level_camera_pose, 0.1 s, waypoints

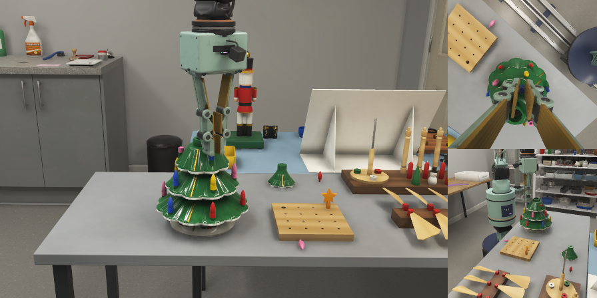R -20 292 960, 0 100 0, -83 0 -55, 13. Base. Camera 513, 0 30 95, 100 -1 0
R495573490500600500417500445013 B500500500

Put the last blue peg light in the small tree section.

R495573490500600500416500445023
